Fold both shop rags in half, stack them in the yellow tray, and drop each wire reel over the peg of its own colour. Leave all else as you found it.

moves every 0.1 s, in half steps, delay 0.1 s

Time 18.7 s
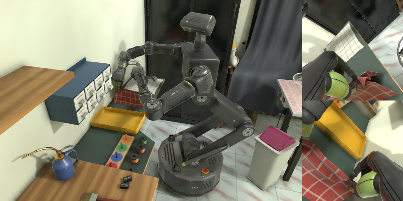C532 R442687589487599504470500405000t514540624i516555624m506545565r490543558l478541553e495648673 L482688576487599504471499404000t515462623i516446624m506455565r490457558l478459552e500661483

R493428463e475464462 L493430465
R488446442e468470445 L487446443
R484466427 L482466425e528482451
R481484417500498500500 L482484420500498500500t500496499i500504499e537488445
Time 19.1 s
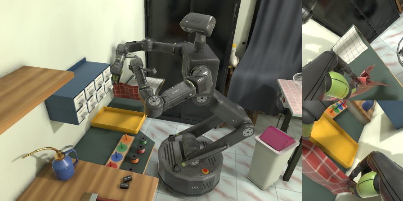C532 R440674580487599504471500404000t514540624i516555624m506545565r490543558l478541553e490640665 L479674567486599504471500404000t515462623i516446625m506455565r490457558l478459552e500654479

R481494414t502505498i501496499 L480494419
R481502417 L480502419
R480504419t502507498i501494499m500500499l500501499 L480506419
R482512423499498502500t501508497i501493497r500500499 L482514423500498500500
